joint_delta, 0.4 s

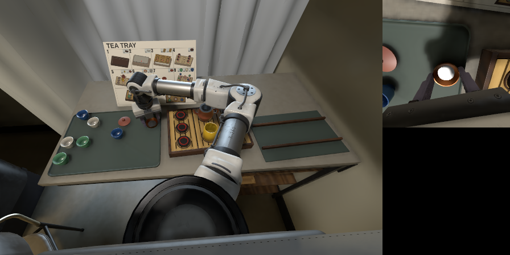R joints 35 86 -95 107 -95 86 -126, 696 155 26, 0 1 -100, 31 -95 0, 55. Torso joints 624. Base. Camera 242 -5 605, 58 -4 -82, -6 -100 0

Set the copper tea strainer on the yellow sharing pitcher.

R536526528534532520495495 B500500500
